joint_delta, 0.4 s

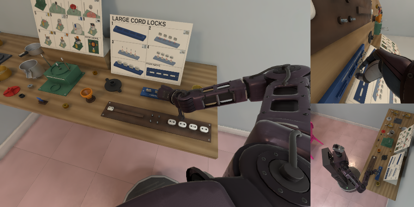R joints 74 66 -113 122 -7 -48 36, 489 -238 42, 60 -44 -66, 59 81 -1, 6, tips 13 25 104, 13 51 105, 6 37 56, -8 35 50, -18 34 45. Torso joints 639. Base. Head -22 54. Camera 118 -30 550, 54 -22 -81, -38 -93 0

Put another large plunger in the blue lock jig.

R490500501498478494506494t501504499i501496499m500500500r500500500l500500500 B500500500
